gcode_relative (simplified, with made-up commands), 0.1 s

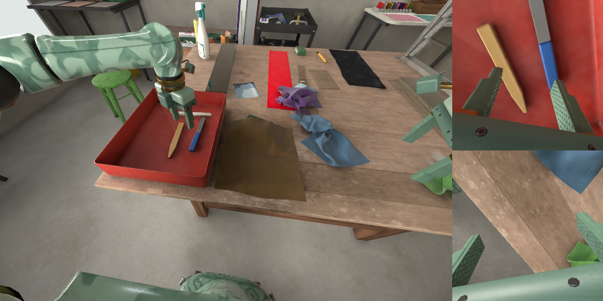R 467 -371 158, -1 0 -100, 94 -34 -1, 110. L 580 203 91, 0 0 -100, -50 -87 0, 58. Base. Head 8 52. Camera 213 10 428, 61 9 -79, 14 -99 0

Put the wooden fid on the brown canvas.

T2 G91 G1 X-0.7 Y3.6 Z-0.4 A0.0 B0.0 C3.8 S53.0
